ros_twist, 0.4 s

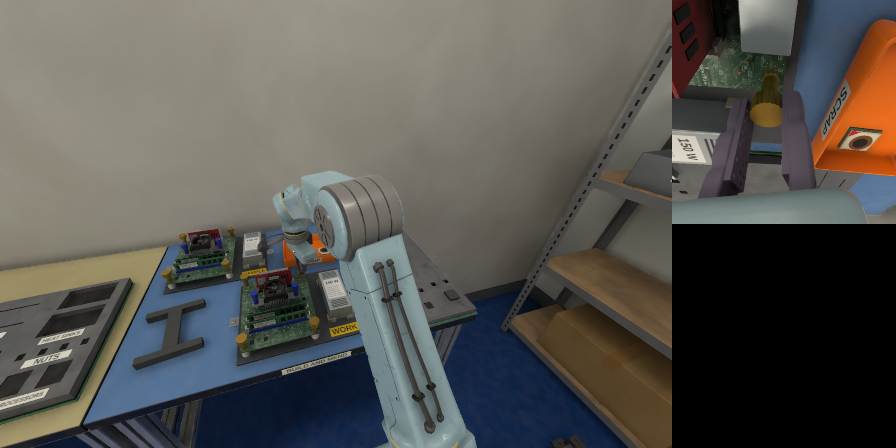R 585 114 48, 0 0 -100, 95 31 -1, 22. Camera 26 160 526, 81 -23 -53, -28 -96 0

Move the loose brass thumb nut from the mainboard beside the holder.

twist: {linear: {x: -0.014, y: 0.014, z: 0.000}, angular: {x: 0.00, y: 0.00, z: 2.09}}
gripper: {position: 0.015}
